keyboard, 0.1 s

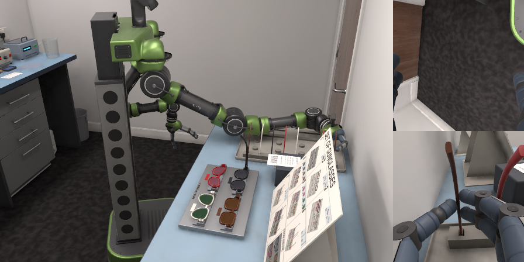R 509 674 1197, -24 8 -97, -97 0 24, 2, tips 0 -10 146, 12 9 147, -12 8 147. L -82 982 1849, 53 84 -9, -84 53 8, 126, tips 0 75 145, 12 -74 147, -12 -74 147. Base. Camera 1652, -1 44 90, 100 2 0

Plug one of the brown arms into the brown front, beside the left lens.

R> r7 w1 x2 thumb 0 2 -1 middle 0 -3 -1
